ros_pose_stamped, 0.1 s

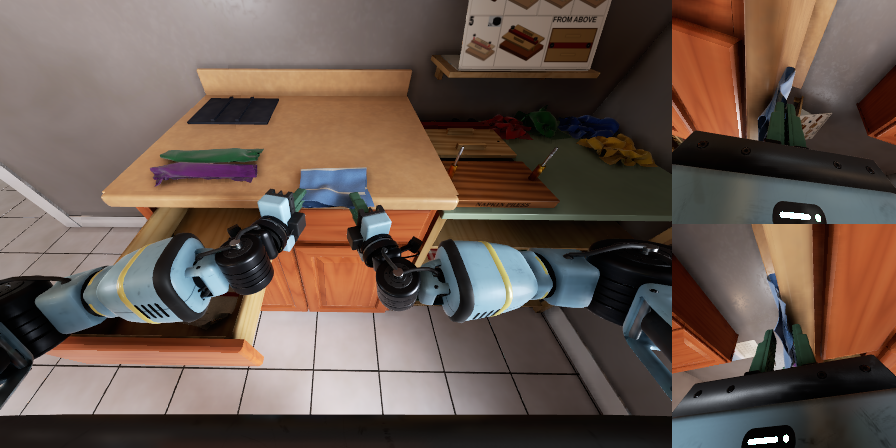R 580 -42 908, 96 29 -1, -1 0 -100, 24. L 588 79 923, 95 -29 -16, 17 0 99, 2. Base. Head 0 49. Camera 209 0 1257, 66 0 -75, 0 -100 0
right_pose: {position: {x: 0.5795, y: -0.0421, z: 0.9078}, orientation: {x: -0.570, y: 0.425, z: -0.419, w: 0.564}}
right_gripper: {position: 0.0243}
left_pose: {position: {x: 0.5882, y: 0.0795, z: 0.9229}, orientation: {x: 0.599, y: 0.469, z: 0.374, w: 0.530}}
left_gripper: {position: 0.0024}
base: {forward: 0.0000, left: 0.0000, turn_left: 0.000}
head: {pan: 0.001, tilt: 0.848}

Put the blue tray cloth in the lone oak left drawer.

right_pose: {position: {x: 0.5785, y: -0.0421, z: 0.9117}, orientation: {x: -0.568, y: 0.423, z: -0.421, w: 0.567}}
left_pose: {position: {x: 0.5885, y: 0.0794, z: 0.9231}, orientation: {x: 0.599, y: 0.469, z: 0.374, w: 0.530}}
left_gripper: {position: 0.0000}
base: {forward: 0.0001, left: 0.0000, turn_left: 0.000}
head: {pan: 0.003, tilt: 0.848}
